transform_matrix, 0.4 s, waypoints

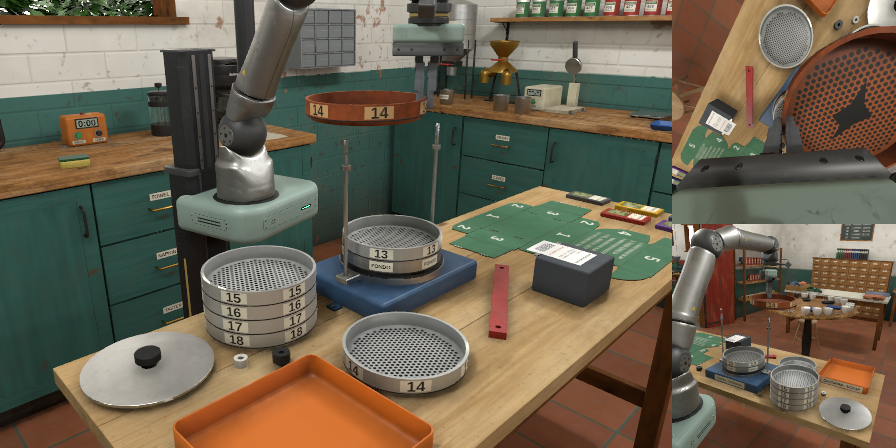R 578 -144 394, 0 0 -100, -89 -45 0, 5. Base. Camera 961 -1010 512, -51 79 -34, 84 54 0
matrix: 0.454 -0.891 0.003 0.578 -0.891 -0.454 0.001 -0.144 0.000 -0.003 -1.000 0.394; gripper: 0.005
base: 0.000 0.000 0.000

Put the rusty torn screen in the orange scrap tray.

matrix: 0.778 -0.628 -0.003 0.575 -0.628 -0.778 -0.001 -0.228 -0.002 0.003 -1.000 0.364; gripper: 0.000
